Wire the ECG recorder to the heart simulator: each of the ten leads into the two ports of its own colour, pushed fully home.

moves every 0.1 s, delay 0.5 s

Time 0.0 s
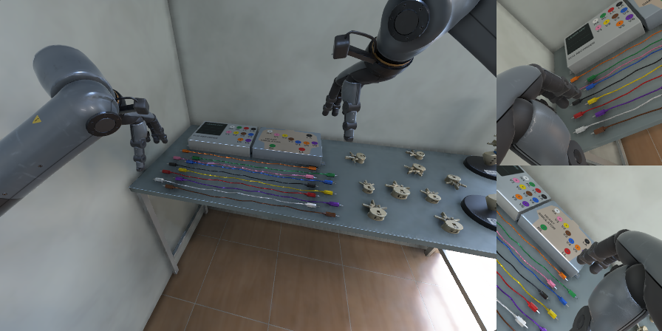C537 R547550352499600500503500600096t517487622i529606624m506607625r482607621e610545281 L439572355500600499498499400096t517513622i529394623m506393625r482393621e383571276

hold
R500498500 L500498500
R500493500e500493500 L500493500e500493500
R500486500e500486500 L500486500e500486500
R500480499e500480500 L500480499e500480500
R500475499e499478501 L500475499e500478501
R500475500e499478501 L500475500e501478502
R500478500e500479500 L500478500e500479501
R500480500e500480500 L500480500e500480500
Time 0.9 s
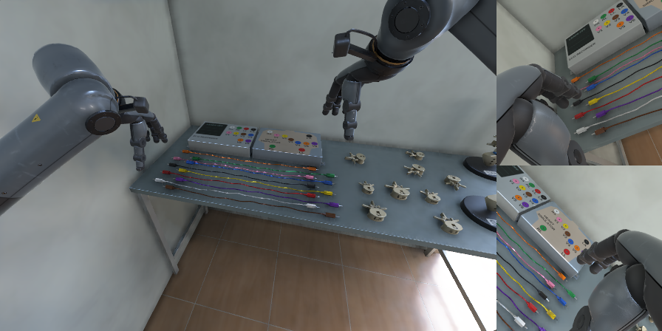C537 R547550352499600500503500600096t517487622i529606624m506607625r482607621e610546281 L439571355500600499498499400096t517513622i529394623m506393625r482393621e383572276

R500480500e500480500 L500480500e500480500
R500481500e500481500 L500481500e500481499
R500480500e500480500 L500480500e500480500
R500480500e500480500 L500479500e500480500
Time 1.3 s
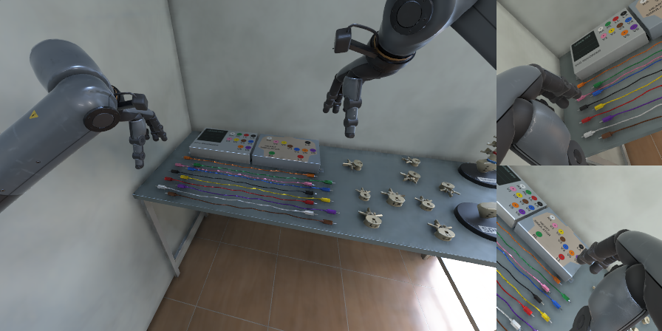C537 R547548352499600500503500600096t517487622i529606624m506607625r482607621e610545281 L439570355500600499498499400096t517513622i529394623m506393625r482393621e384571276

R500480500e500480500 L500480500e500480499
R500479500e501479500 L500480499e500479499
R500477499e500477499 L500478499e500477500
R500480499e500480499 L500480500e500480500
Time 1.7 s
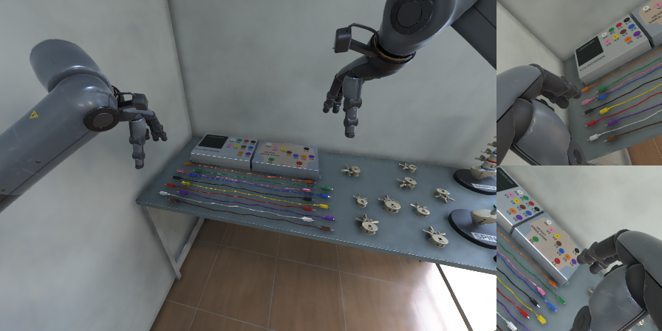C537 R547549352499600500503500600096t517487622i529606624m506607625r482607621e610544281 L439570355500600499497499400096t517513622i529394623m506393625r482393621e384570276

R500485500e501483499 L500484500e500483499
R500490501e502486499 L500490500e499486497
L500495500
L500499500
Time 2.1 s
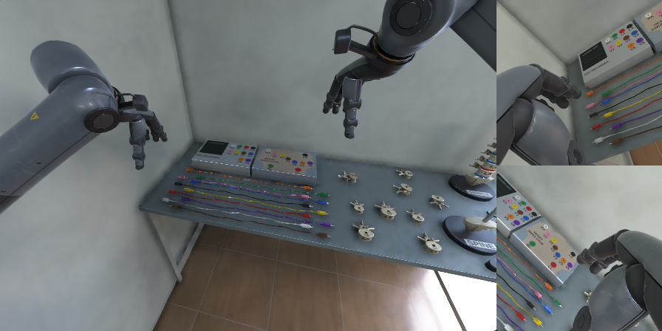C537 R547548352499600500503500600096t517487622i529606624m506607625r482607621e610545281 L439570355500600499498499400096t517513622i529394623m506393625r482393621e383571276

hold
hold
R500499499
R500499499
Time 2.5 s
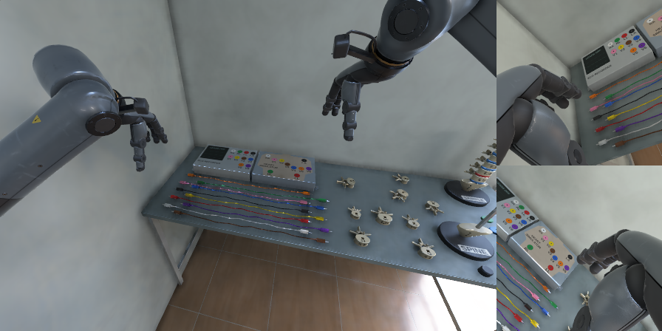C537 R547551352499600500503500600096t517487622i529606623m506607625r482607621e610545281 L439572355500600499497499400096t517513622i529394623m506393625r482393621e383572275

Lm500508500r500502501
Lm500530495r502525501
Li500501500m500552475r505554485
Lm500551455r504558459
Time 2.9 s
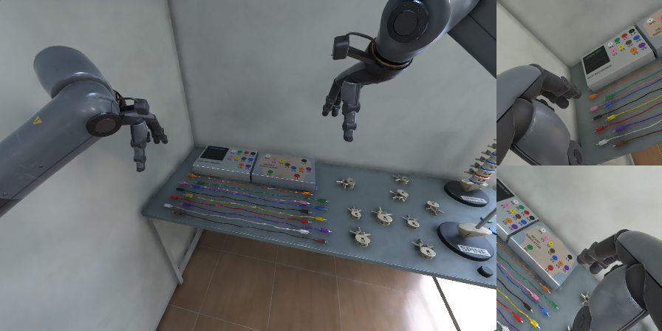C537 R547551352499600500503500600096t517487622i529606623m506607625r482607621e610545280 L439572355500600499498499400096t517513622i529394623m506393625r482393621e383571275

Lm500530458r502537448
hold
Lm500501492
Lm500500498r500500495
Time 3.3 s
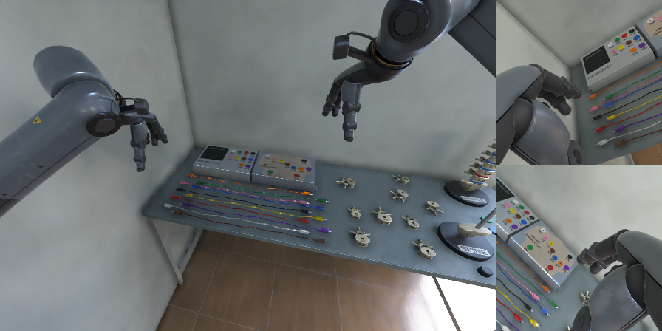C537 R547551352499600500503500600096t517487622i529606623m506607625r482607621e610545281 L439572355500600499498499400080t517513622i529395624m506438609r486436614e383571275

hold
Rr500498500
Rr502475501
Rr505446485
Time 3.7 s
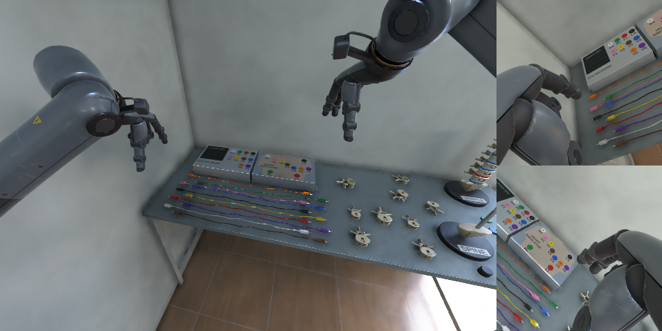C537 R547551352499600500503500600096t517487622i529606624m506607625r482607621e610545281 L439572355500600499498499400071t517513622i529395624m506456576r487459569e383571276

Rr504442459
Rr502463447
Rr500487466
hold
Rr500500495
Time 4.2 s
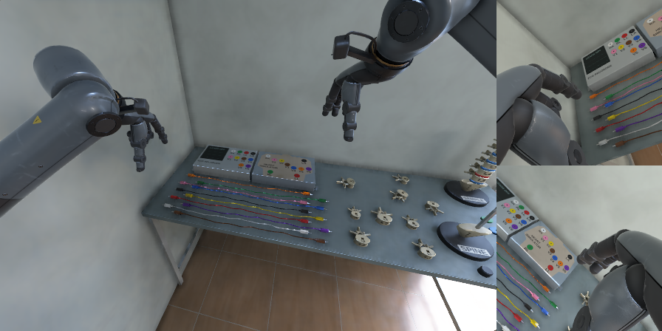C537 R547551352499600500503500600096t517487622i529606624m506607625r484590622e610545281 L439572355500600499498499400071t517513622i529395624m506456575r487459567e383571276

hold
R499500500500500501500
R496502500500501503500
R492504500500502505500
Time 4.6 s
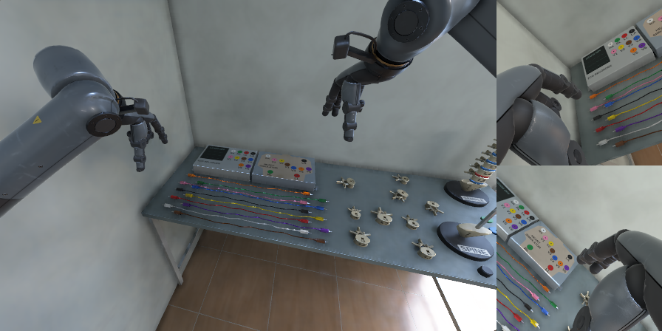C537 R547551352499600500503500600096t517487622i529606623m506607625r487540571e610545281 L439572355500600499498499400071t517513622i529395624m506456575r487459567e383571276

R489505500500502508500
R485506500499503511500e501503499
R481508500498504514500e502503498
R478509499498505517500e502508499
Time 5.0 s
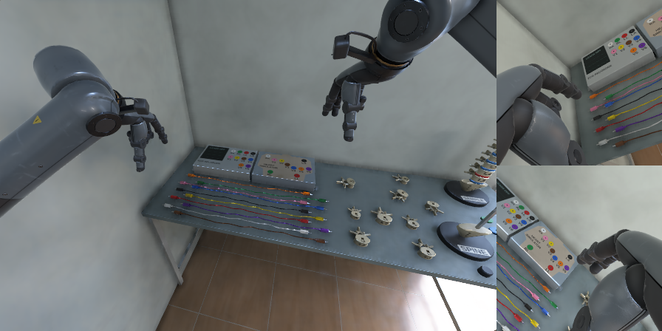C537 R547551352498600500503500600096t517487622i529606623m506607625r487540567e610545281 L439572355500600499498499400071t517513622i529395624m506456575r487459567e383571276

R475509498497507520500e502510499
R472509497495508523500e502511499
R469508495493509526500e502513499
R468506494491510529500e503513497
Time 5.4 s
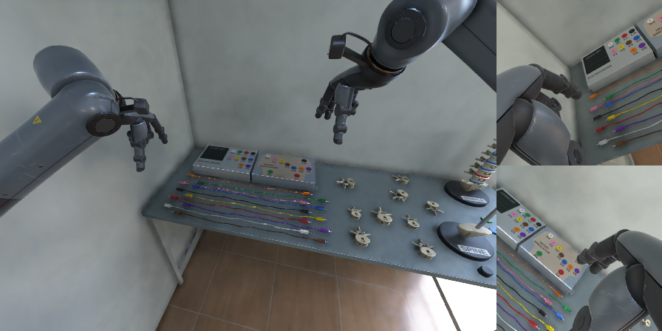C537 R541553352485599499507502600096t517487622i529606624m506607625r487540567e611547281 L439572355500600499498499400071t517513622i529395624m506456575r487459567e383571276

R468504493488511531500e504514496
R469501492485513533500e503514496
R470499491482514535500e503518496
R472497491478515537500e504518494
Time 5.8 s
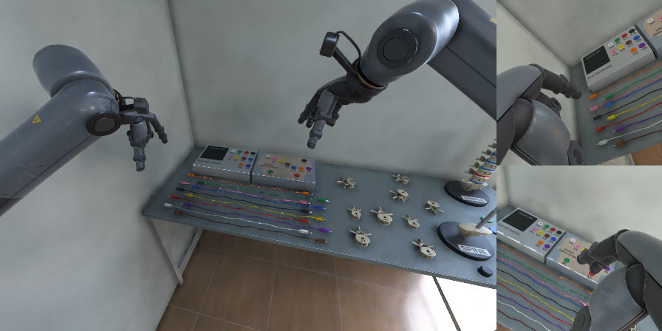C537 R528556351455589497516512598096t517487622i529606623m506607625r487540567e611552280 L439572355500600499498499400071t517513622i529395624m506456575r487459567e383571276

R475494493474516539500e503518494
R479491494470516540500e503517493
R484491495466516540500e504519492
R490491497463516541500e503520491
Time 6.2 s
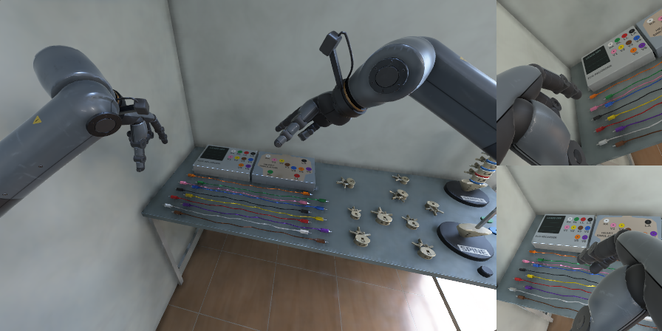C537 R513557347419558494521539590096t517487622i529606623m506607625r487540567e612558279 L439572355500600499497499400071t517513622i529395624m506456575r487459567e383572276

R495492501459516541500e502520491
R501493503456515542500e502520489
R506497505454514542500e502521488
R510501508453513542500e503519487
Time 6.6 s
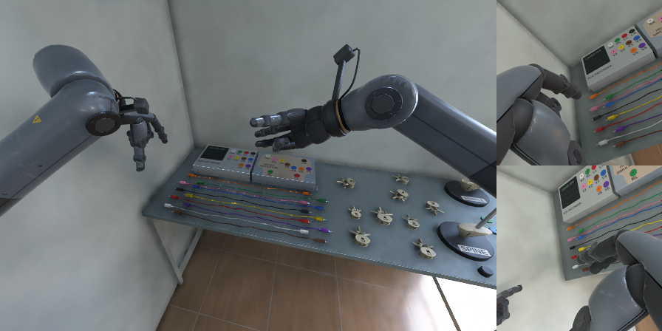C537 R502552345400502504504579561096t517487622i529606623m506607625r487540567e614566276 L439572355500600499497499400071t517513622i529395624m506456575r487459567e383572276

R513505510452513543500e502518487
R516510510451512543500e501519486
R517515510451510543500
R519519509452510544500
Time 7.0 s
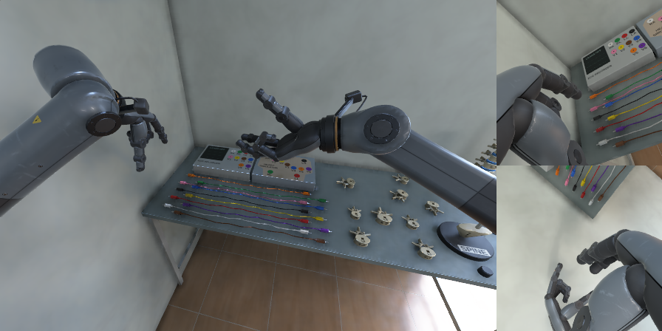C537 R503547347424455546450587501096t517487622i529606623m506607625r487540567e615574272 L439572355500600499497499400071t517513622i529395624m506456575r487459567e383571275

R520524508453510544500
R520527507455510543500e500516484
R520529506457510542500e501513484
R519529504459510542500e501512484
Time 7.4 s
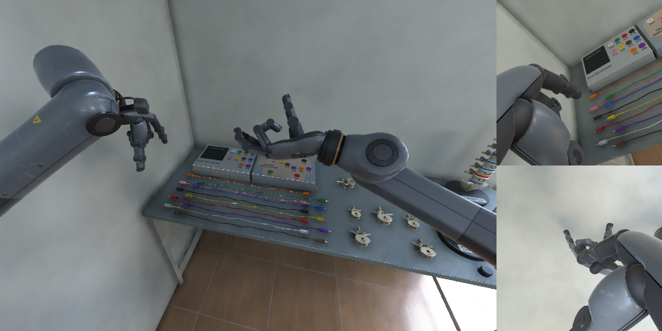C537 R510551353462469587408526470096t517487622i529606623m506607625r487540567e616581266 L439572355500600499497499400071t517513622i529395624m506456575r487459567e383571276

R518531502461511541500e500512484
R517532499464512539500e499511485
R517532498467513537500e500510485
R516531497470513535500e500508486
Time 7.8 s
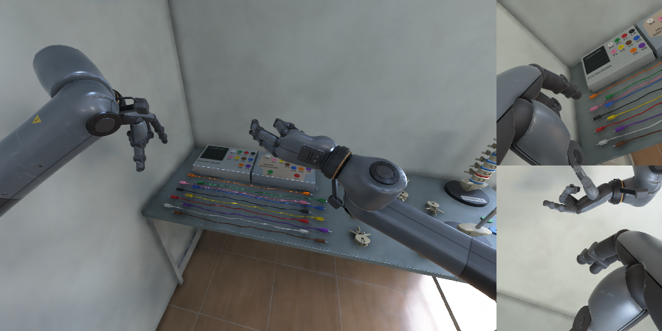C537 R519562357481512597410457488096t517487622i529606623m506607625r487540567e616588259 L439572355500600499497499400071t517513622i529395624m506456575r487459567e383571276

R515530496473514532500e500507486
R514529495475514529500e500506487
R513527494478513526500e500505488
R511524493481512523500e500505489
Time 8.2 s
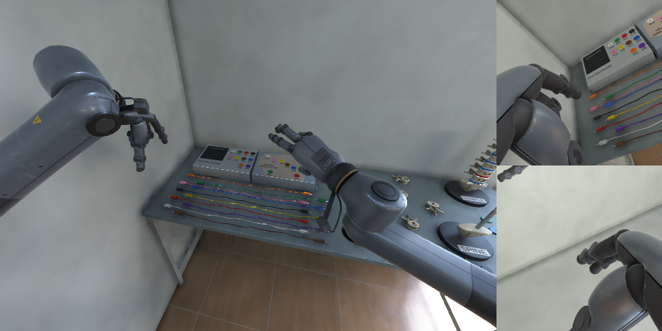C537 R527577356475552582453420537096t517487622i529606623m506607625r487540567e616592252 L439572355500600499497499400071t517513622i529395624m506456575r487459567e383571276

R511522493483512520500e500504491
R509520494486511517500e500503492
R507517494488509513500e500502494
R506513495490508510500e500501495
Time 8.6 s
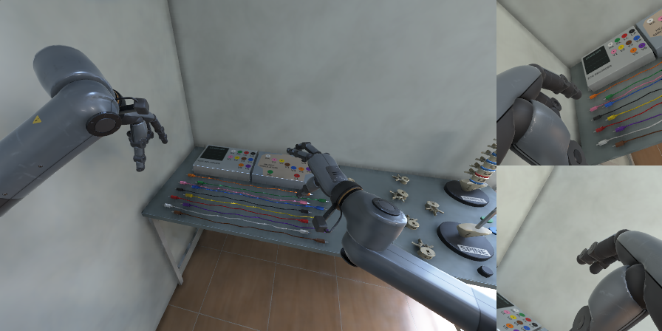C537 R533592354459567562505434575096t517487622i529606623m506607625r487540567e616595246 L439572355500600499498499400071t517513622i529395624m506456575r487459567e383571276

R505509496493506508500e500501496
R503506497496504505500e500501497
R501504499498502502500e500501499
R500501500
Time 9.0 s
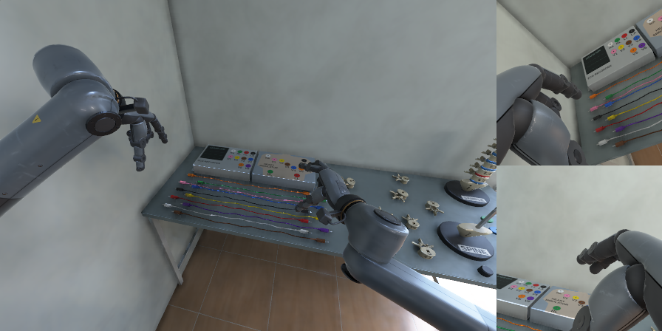C537 R537600351451568555531455584096t517487622i529606623m506607625r487540567e616597242 L439572355500600499498499400071t517513622i529395624m506456575r487459567e383571276

hold
hold
L500501500
L503504504500500499500
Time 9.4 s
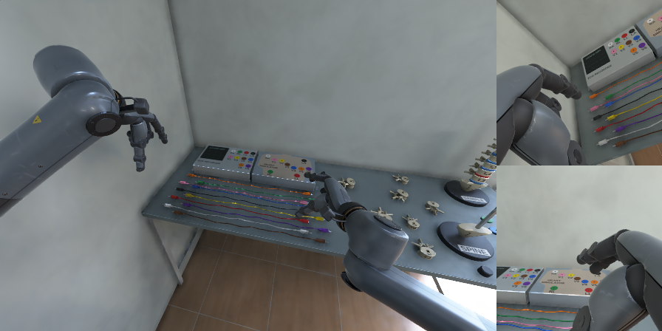C537 R538604349448568552542466584096t517487622i529606623m506607625r487540567e616597241 L439572355500600499497499400071t517513622i529395624m506456575r487459567e383571276

L507512510500500498500e507510507
L513521518499500497500e513518512
L521531524499500496500e520523517
L530539527499501497500e526529518
L539546526499502498500e533534519
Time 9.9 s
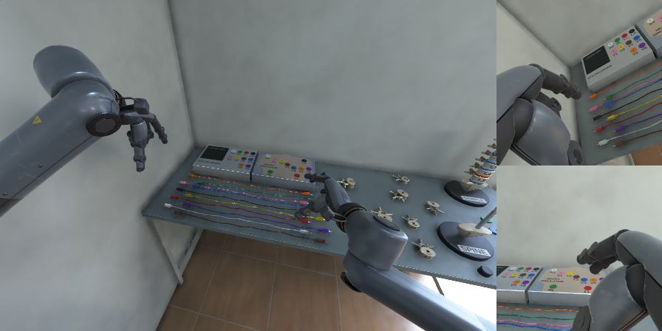C537 R538604349448568552542466585096t517487622i529606623m506607625r487540567e616597241 L439573356501600499498499400071t517513622i529395624m506456575r487459567e384572276

L548551523499502498500e538534518
L557553518500503500500e542533516
L562550512501505501500e545530514
L565545506502506502500e545527510
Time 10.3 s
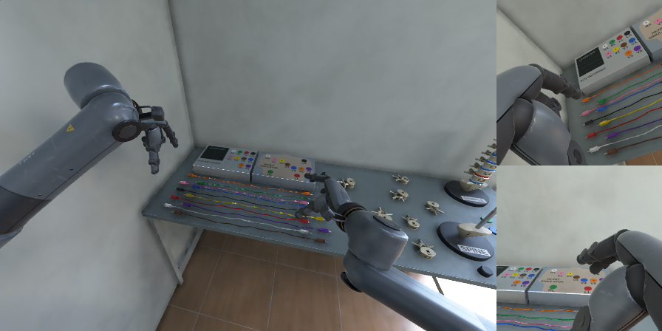C537 R538604349449568552542466584096t517487622i529606623m506607625r487540567e616597241 L448585365505600497497498400071t517513622i529395624m506456575r487459567e392581282

L562538500503507503500e542522507
L556530495503507503500e537517504
L546522494503505502500e530513502
L531514495502504501500e520508500
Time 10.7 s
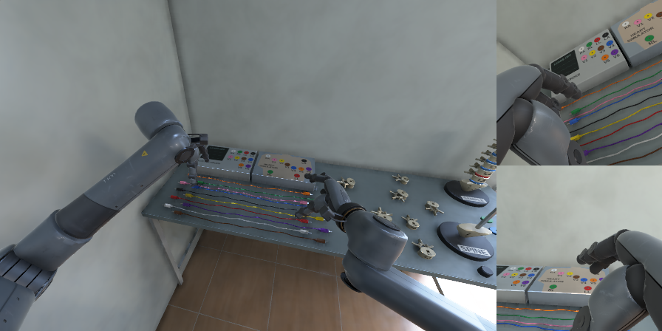C537 R538604349448568552542466585096t517487622i529606623m506607625r487540567e616597241 L468604372506600496493496400071t517513622i529395623m506456575r487459567e409595290

L516507497
L505502498501501500500
hold
hold
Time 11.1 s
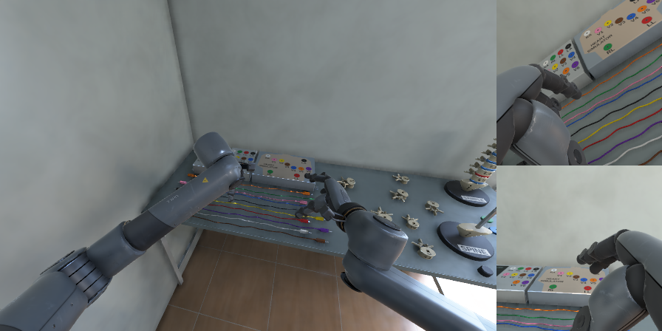C537 R538604349448568552542466585096t517487622i529606623m506607625r487540567e616597241 L495620372501600499483499402071t517513622i529395623m506456575r487459567e425602292

hold
B502500500
B512500499
B526500497
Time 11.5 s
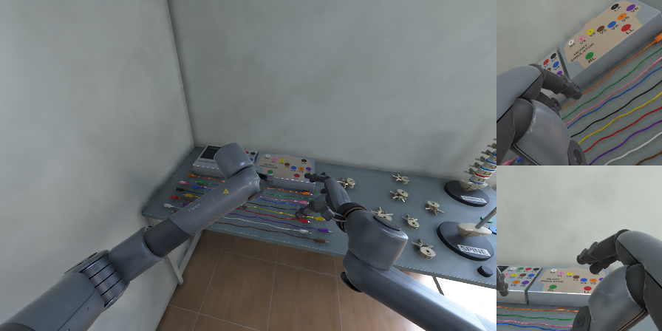C537 R538604349448568552541466585096t517487622i529606623m506607625r487540567e616597241 L499622371500600500480500402071t517513622i529395623m506456575r487459567e428603292

B541500495
B551500493
B557499492
B558499492
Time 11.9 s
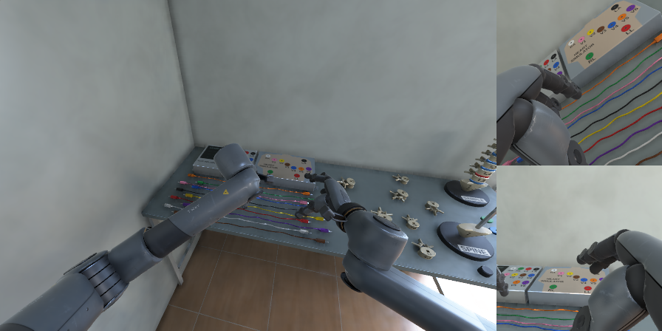C537 R538604350448568552542466584096t517487622i529606623m506607625r487540567e616597243 L499622371500600500480500402071t517513622i529395624m506456575r487459567e428603294

B554500494
L500499499 B546500497
B533500497
B518500497
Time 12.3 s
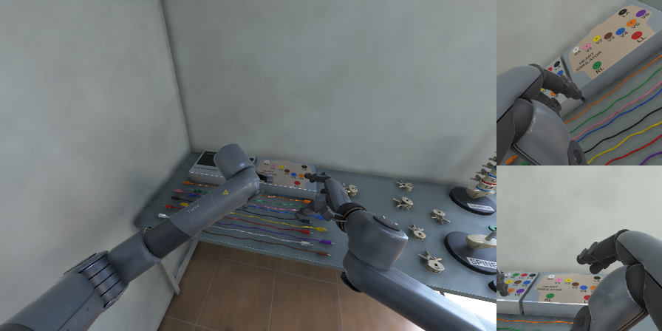C538 R538604349448568552542466584096t517487622i529606623m506607625r487540567e616597243 L499623371500600500480500402071t517513622i529395623m506456575r487459567e428603295

B507500503
B506500516
B513500534
R498501503 L497502503 B520501551
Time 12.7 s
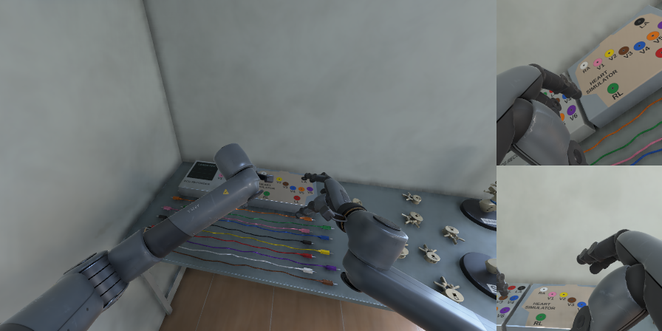C538 R538605349448568552541467585096t517487622i529606623m506607625r487540567e616597239 L499623371500600500480500402071t517513622i529395623m506456575r487459567e428603291

R497503506 L496504505499499500500 B526501563
R497501503 B528502569
B529502568
B527502564
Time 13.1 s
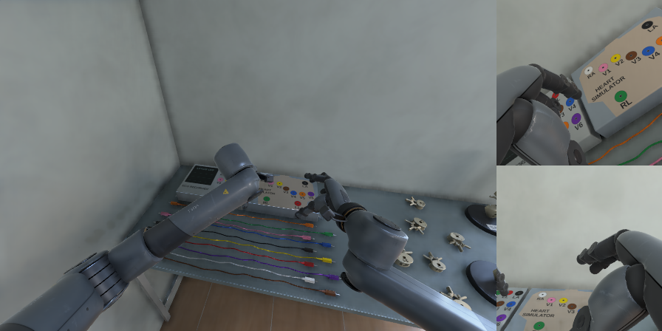C537 R538604350448567553542466584096t517487622i529606623m506607625r487540567e615597243 L499622372500600501480501402071t517513622i529395624m506456575r487459567e427604294

B523501554
B517501541
L501499499 B511500525
R502499497 L502498498
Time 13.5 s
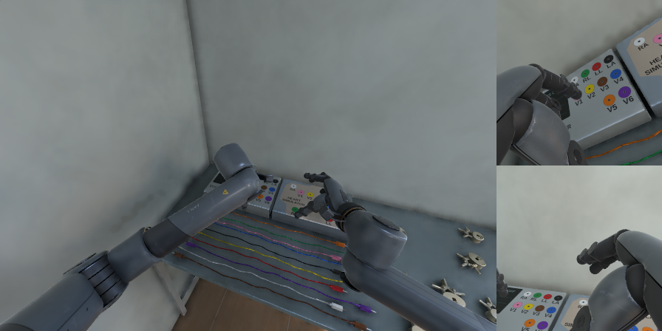C538 R538604349448568552541466585096t517487622i529606623m506607625r487540567e616597241 L498622371500600500481500402071t517513622i529395623m506456575r487459567e428603292

hold
L502499498
hold
hold
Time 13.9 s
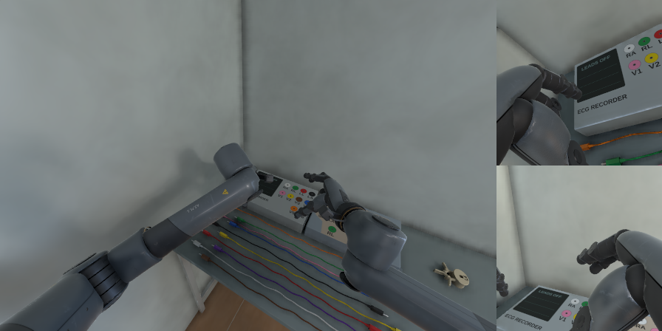C538 R538604349448568552541467585096t517487622i529606623m506607625r487540567e616597241 L498623371500600500481500402071t517513622i529395623m506456575r487459567e428603291

hold
hold
hold
L496503500t500496501i499509501
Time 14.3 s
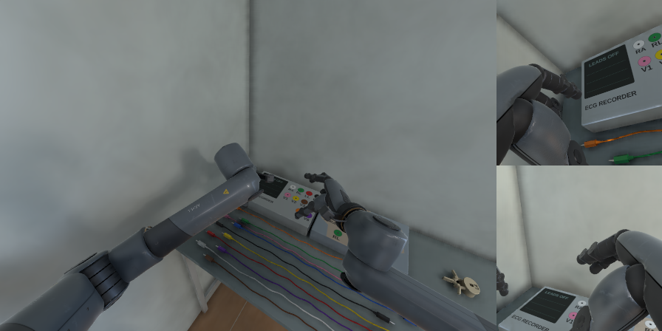C537 R538604349448568552542466584096t517487622i529606623m506607625r487540567e616597241 L499622371500600500481500402071t517513622i529395623m506456575r487459567e428603292

L491507501t500491502i499514502
L486510501t500490501i499515497
L483511501t500488500i499513492
L483513501t500489495i499512486
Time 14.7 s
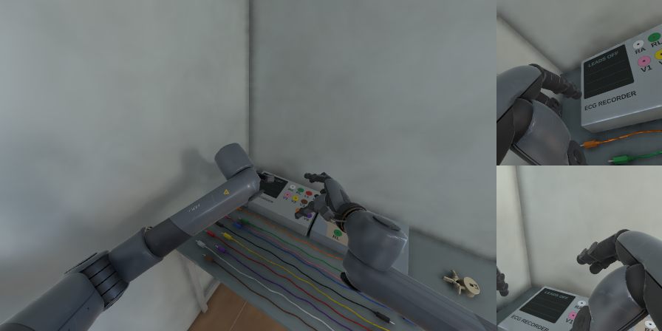C537 R538604349448568552542466585096t517487622i529606623m506607625r487540567e616597241 L499622371500600500481500402071t517513622i529395623m506456575r487459567e428603292

L483514502t500488489i499511488
L482514502t500488485i499510493
L482514501t500489489i499510498
L483514501t500490494i499510499
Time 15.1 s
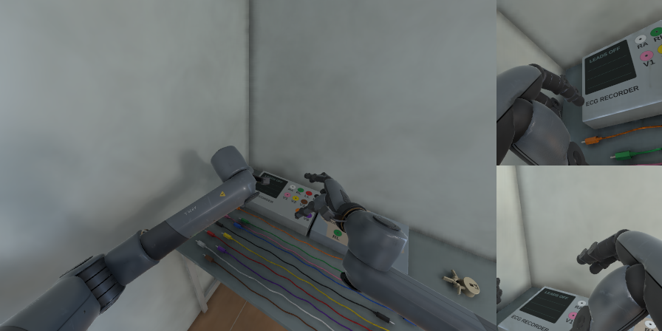C537 R538604349448568552541466585096t517487622i529606623m506607625r487540567e616597241 L494626371500600500481500402053t517503624i527412623m506456575r487459567e425605289

L484514502t500490498i500506499
R501500500 L484515502t500489499i500505499
L484515501t500500499i500502499
L484515501t500496498i499508497m500500497r500500497
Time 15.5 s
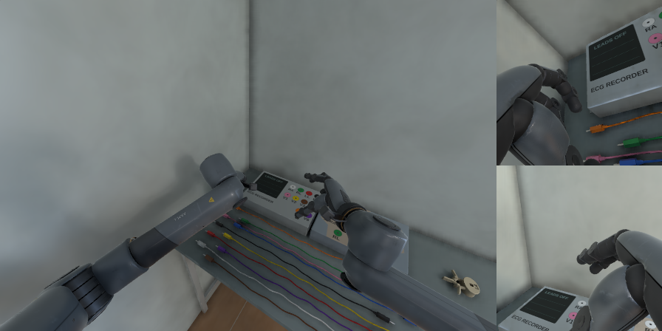C537 R538604349448568552541466585096t517487622i529606623m506607625r487540567e616597241 L486632372500600500481500402027t517485609i526428610m506456575r487459567e420607285

L484514501t500501500i500501500m500500499r500501500
L484516501t500498501m500500501
L485516501t500497501i500497502r500500501
R499500500 L485516501500499500500t501496499i500504499m500501500
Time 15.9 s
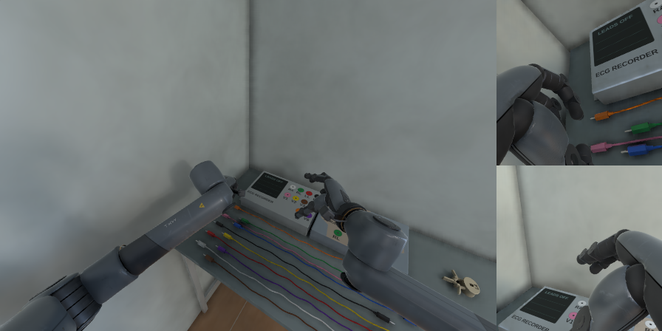C537 R538604349448568552542466585096t517487622i529606623m506607625r487540567e616597241 L480638373500600500481500402012t517474608i526435609m506456575r487459567e416608282

L485517501t501489496i499511495m500500497r500500497
L487518501t500499500i500499500m500499500r500500501
L489519501m500500501r500500501
L493515501m500500502
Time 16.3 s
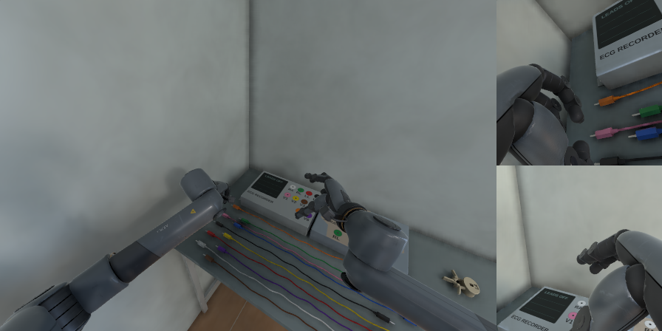C537 R538604349448568552541466585096t517487622i529606623m506607625r487540567e616597241 L473645373500600500481500402011t517474608i525437608m506456575r487460567e413609278

L497511500i500497501
L500506500i500499501
hold
hold
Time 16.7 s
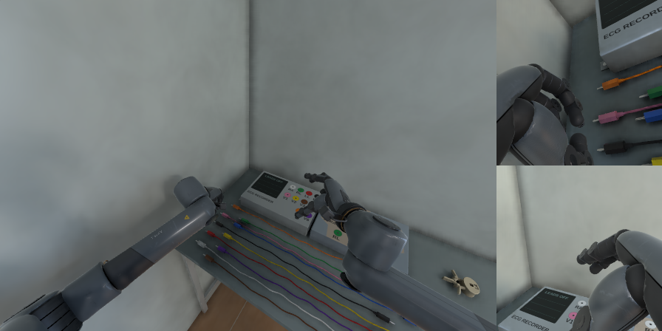C537 R538604349448568552541466585096t517487622i529606623m506607625r487540567e616597241 L467652374500600500482500402003t518468606i525441607m506456574r487460566e411611275

hold
hold
L501505500e499499501
L503512500
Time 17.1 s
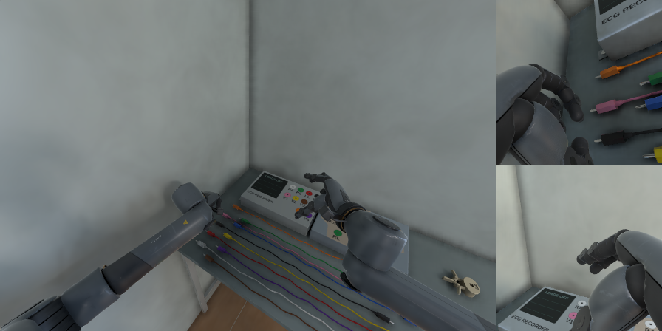C537 R538604349448568552541466585096t517487622i529606623m506607625r487540567e616597241 L466656374500600500482500402008t517470607i525436609m506456575r487460567e411611275

L504517500
L504520500500499500500
L503521500
L502520500
L501515500
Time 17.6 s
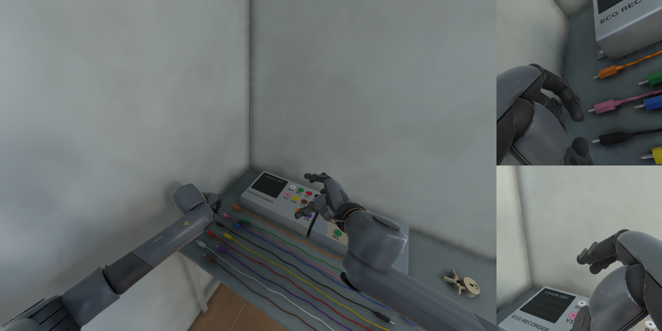C537 R538604349448568552542466585096t517487622i529606623m506607625r487540567e616597241 L466658374500600500482500402008t517471607i525436609m506456575r487460567e412611275

L501510500
hold
hold
hold
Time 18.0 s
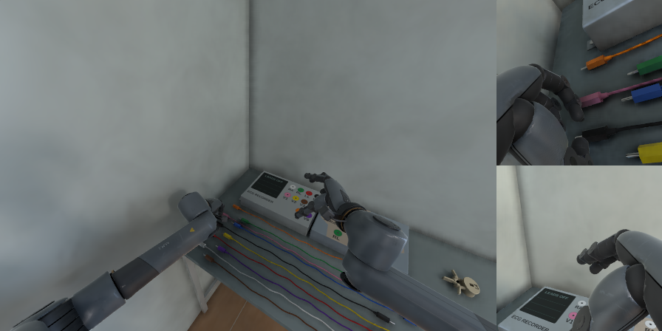C537 R538604349448568552542466585096t517487622i529606623m506607625r487540567e616597241 L468667374500600500483500401008t517471607i525436609m506456575r487460567e415613274

L499500500t500495500i500505500
hold
Li500505500
Lt500502500i500501499
